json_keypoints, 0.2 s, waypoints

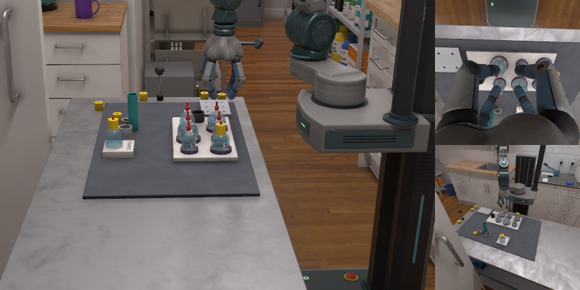R 383 -38 152, 2 1 -100, 69 72 2, 49, tips 0 -34 157, 33 0 158, 0 34 158, -33 0 158. Camera 539 1809 743, -7 -92 -38, -100 7 2
{"arm": {"points": [380.8, -40.0, 271.5, 359.4, -63.3, 150.8, 406.6, -13.6, 152.3], "thumb": [0.0, -33.8, 157.2], "index": [33.2, 0.0, 157.6], "middle": [0.0, 33.7, 157.8], "ring": [-33.5, 0.0, 157.6]}}

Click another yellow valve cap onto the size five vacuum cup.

{"arm": {"points": [376.6, -92.5, 261.3, 354.2, -116.3, 140.8, 402.9, -67.8, 141.8], "thumb": [0.0, -33.9, 157.1], "index": [33.3, 0.0, 157.5], "middle": [0.0, 33.9, 157.8], "ring": [-33.6, 0.0, 157.5]}}
